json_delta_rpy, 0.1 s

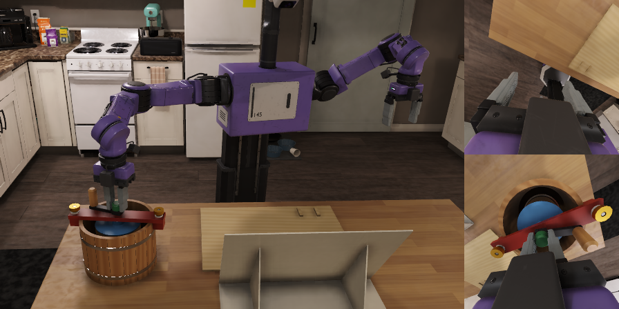R 497 -588 1070, 0 0 -100, -58 -82 0, 27. L 478 324 1217, 0 0 -100, 0 -100 0, 94. Base. Camera 1561 -667 1695, -85 32 -41, 34 94 3

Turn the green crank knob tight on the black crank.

{"right": {"position": {"x": 0.0, "y": 0.1, "z": 0.0}, "rotation": {"roll": -0.3, "pitch": -0.1, "yaw": 0.0}, "grip": 0.39}}
